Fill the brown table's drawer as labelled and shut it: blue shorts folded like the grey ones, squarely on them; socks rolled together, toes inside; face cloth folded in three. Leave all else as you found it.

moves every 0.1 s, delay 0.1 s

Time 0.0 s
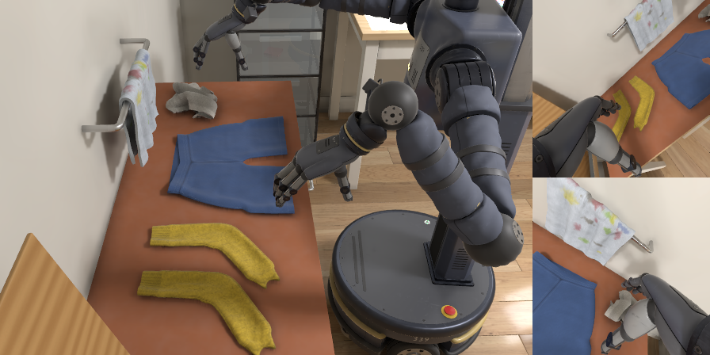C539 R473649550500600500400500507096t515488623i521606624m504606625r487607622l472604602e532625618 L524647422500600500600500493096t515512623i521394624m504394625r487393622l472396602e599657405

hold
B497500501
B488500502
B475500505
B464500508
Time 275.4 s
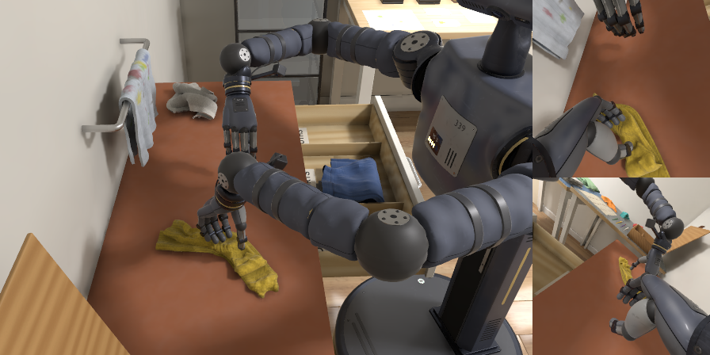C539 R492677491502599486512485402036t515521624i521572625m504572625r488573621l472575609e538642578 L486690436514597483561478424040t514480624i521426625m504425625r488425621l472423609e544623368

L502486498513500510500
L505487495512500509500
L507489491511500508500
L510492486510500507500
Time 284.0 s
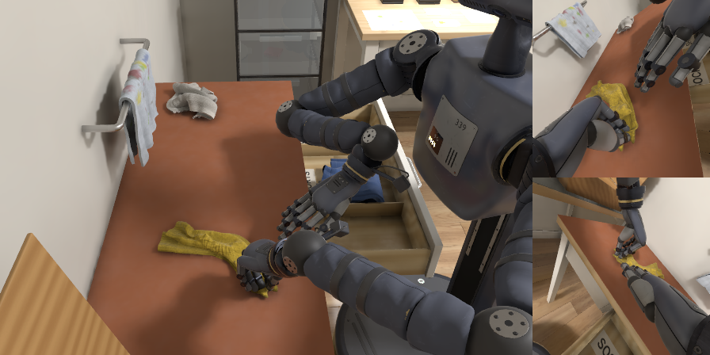C539 R535694444494600497412493453030t555604574i527644597m504653602r482645597l460623585e520672523 L503695413497600504563506423000t515463626i521450626m504452626r488453622l472451609e573631336

L500502500t503473489i499513494m501507496
Lt505461479i497522489m501511493
L501501500t506458475i496525487m501512493
Li494524488m500508495
L500501500t506462477
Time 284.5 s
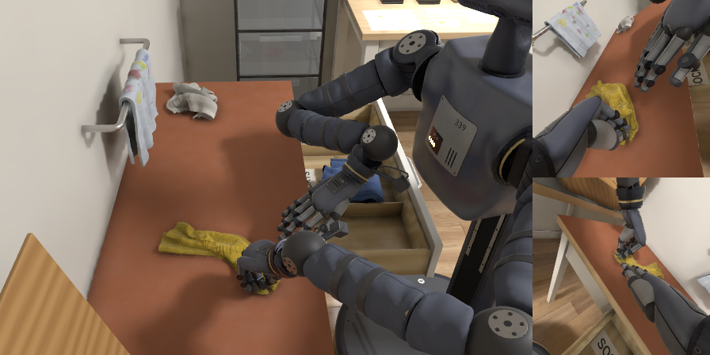C539 R535694444494600497412493453030t555604574i527644597m504653602r482645597l460623585e520673523 L503696413497600504563505423000t515457624i523449626m505457624r488453622l472451609e573631336

Li496525487
Lt506461477
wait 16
L500499500499500499500
L499496501498500499500
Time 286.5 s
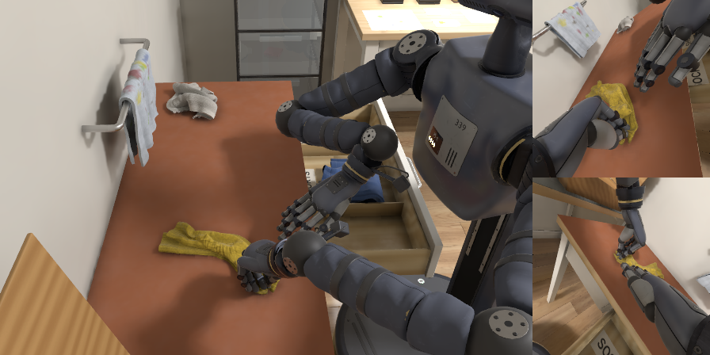C539 R535694444494600497412493453030t555604574i527644597m504653602r482645597l460623585e520673523 L503696413497600504563505423000t515456624i522448626m505456624r488453622l472451609e573631336

L498491502497500498500
L498488503496501497500
L497487504493501495500
L495487505490500492500
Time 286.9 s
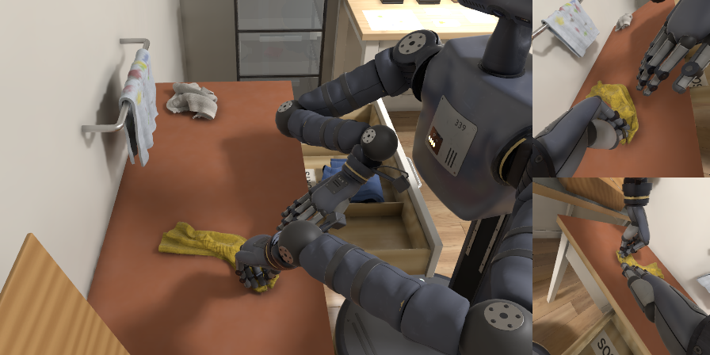C539 R535694444494600497412493453030t555604574i527644597m504653602r482645597l460623585e520673523 L502692413501600499563499422000t514456624i522448626m505456624r488453622l472451609e569627339

L493489508488500490500
L493491509487500491500
L495493508490500493500
L497495505494500495500
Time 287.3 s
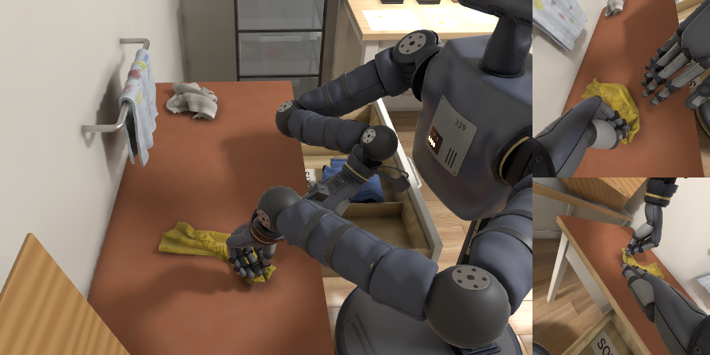C539 R535694444494600497412493453030t555604574i527644597m504653602r482645597l460623585e520673523 L500687416514597482561477424000t514456624i522448626m505456624r488453622l472451609e558621348

hold
L500500500499500500500
L500500500
hold
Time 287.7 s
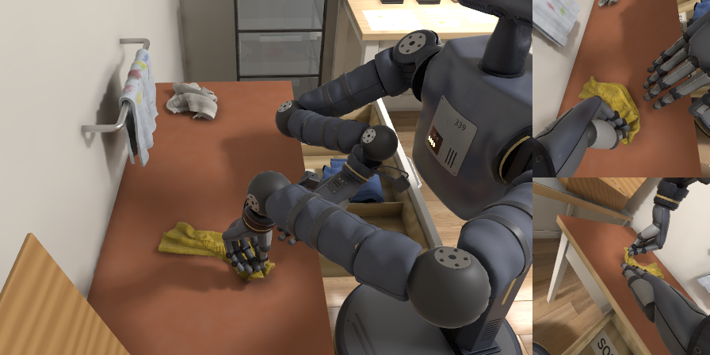C539 R535694444494600497412493453030t555604574i527644597m504653602r482645597l460623585e520673523 L500687417518596478560472425000t514456624i522448626m505456624r488453622l472451609e557620350

hold
hold
L499500502499500499500
L497500504498500498500
L494500507495500496500
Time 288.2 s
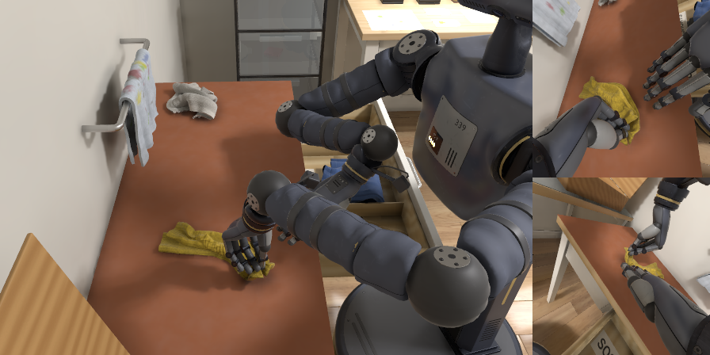C539 R535694444494600497412493453030t555604574i527644597m504653602r482645597l460623585e520673523 L499686417518596477560471426000t514456624i522448626m505456624r488453622l472451609e555620351

L492501509493500494500
L492501511492500494500e482494526
L492501511493500494500e483494527
L492501511493500495500
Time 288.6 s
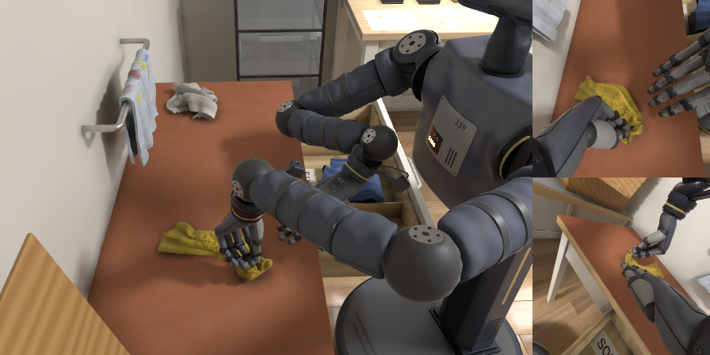C539 R535694444494600497412493453030t555604574i527644597m504653602r482645597l460623585e520672523 L497687420525592469558460429000t514456624i522448626m505456624r488453622l472451609e550619359

L492502510494500496500
L492503510495500496500
L493506509496500497500
L493508509496500497500
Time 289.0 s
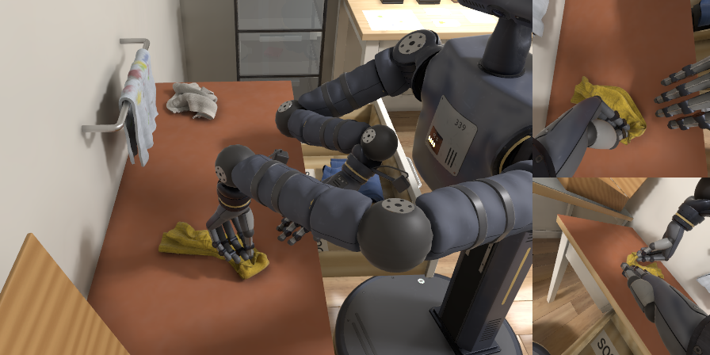C539 R535694444494600497412493453030t555604574i527644597m504653602r482645597l460623585e520673523 L493687424532587461554450433000t514456624i522448626m505456624r488453622l472451609e544618370

L494508508496500497500
L496506506
L498504503499500499500i496527486
L499502501
